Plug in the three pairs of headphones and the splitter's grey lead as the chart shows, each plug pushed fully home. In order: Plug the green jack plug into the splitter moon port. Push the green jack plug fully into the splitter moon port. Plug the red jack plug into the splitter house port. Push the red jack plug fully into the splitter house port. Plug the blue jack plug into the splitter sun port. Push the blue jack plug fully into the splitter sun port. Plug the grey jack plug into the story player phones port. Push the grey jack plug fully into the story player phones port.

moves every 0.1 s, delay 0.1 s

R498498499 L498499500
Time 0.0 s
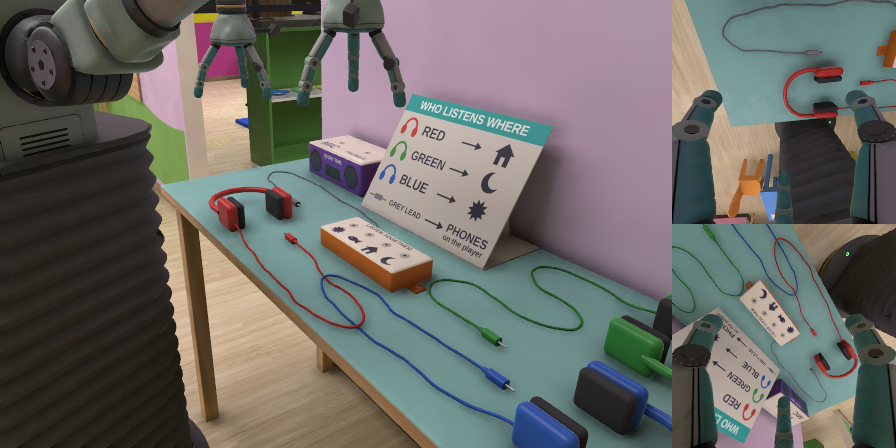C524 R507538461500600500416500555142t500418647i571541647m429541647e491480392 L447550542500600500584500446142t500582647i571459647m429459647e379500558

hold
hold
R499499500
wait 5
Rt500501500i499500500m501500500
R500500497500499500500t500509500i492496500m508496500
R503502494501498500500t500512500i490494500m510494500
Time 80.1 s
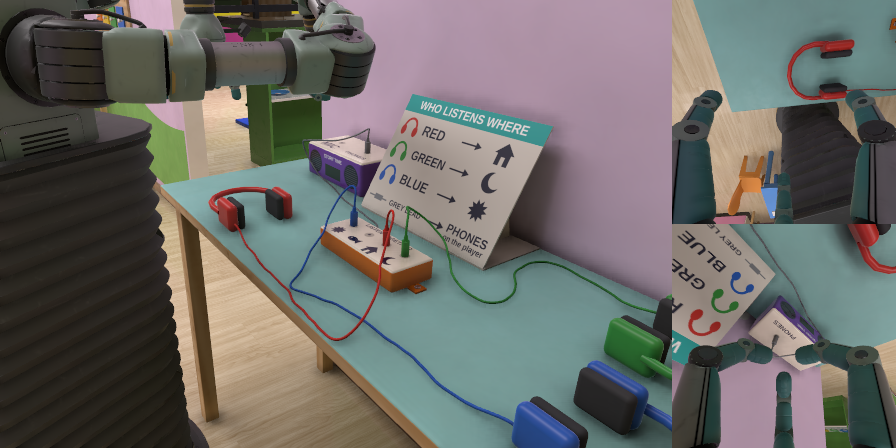C524 R501555543523594524426501567029t500478632i519511632m481511633e501526466 L432550538500600500584500446142t500582647i571459647m429459647e368500565

done
